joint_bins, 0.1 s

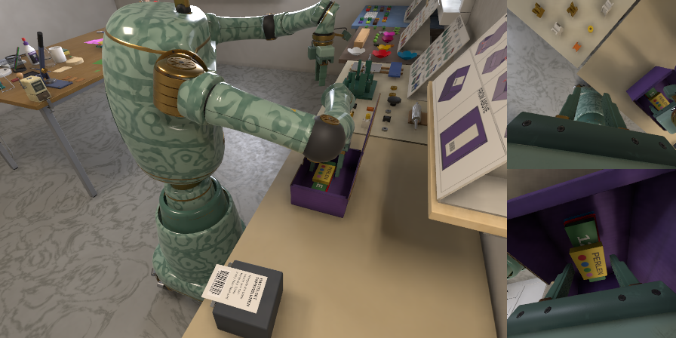R joints 85 30 -92 97 124 -129 57, 456 -182 794, -19 -32 -93, 85 -52 0, 66. L joints 92 27 -69 97 134 -136 117, 516 114 953, 0 -1 -100, -2 -100 1, 39. Torso joints 243. Base. Camera 201 -839 1360, 5 78 -63, 99 -11 -7

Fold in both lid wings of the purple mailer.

132 128 127 130 133 127 130 153 128 128 128 128 128 128 128 91 128 128 128 128
